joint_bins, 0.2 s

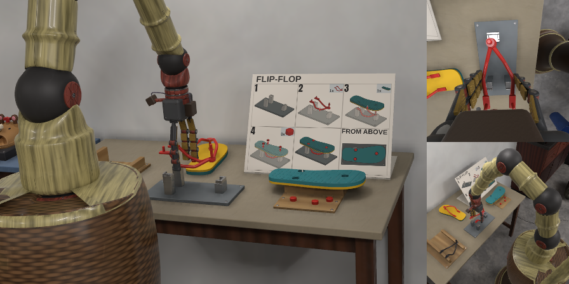R joints 21 18 38 94 0 29 87, 521 -184 101, 0 0 -100, -95 30 0, 77. Torso joints 267. Camera -1309 -463 723, 95 10 -30, 8 -99 -8

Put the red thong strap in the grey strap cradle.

131 135 132 125 128 119 126 140 128
